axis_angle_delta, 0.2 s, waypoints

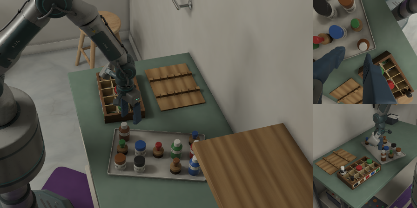R 472 -197 129, 0 1 -100, -26 97 1, 52. Base. Camera -156 -1238 1432, 42 56 -72, 82 -57 4

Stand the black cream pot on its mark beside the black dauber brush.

position: -3.2 -9.9 -1.0; rotation: -0.24 0.19 -0.95 2.4
base: 0.0 -0.1 0.0
